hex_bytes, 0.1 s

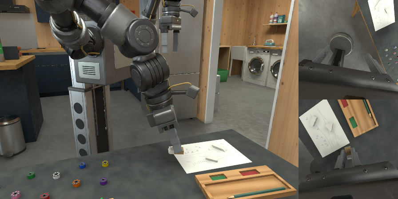R 71 278 489, 34 94 -1, -3 0 -100, 18. L 84 53 846, 0 100 0, -43 0 -90, 110. Camera 1161, 0 29 96, 100 1 0

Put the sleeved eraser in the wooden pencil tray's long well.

8CB8DD84F83280A786E1A800800800800800800000
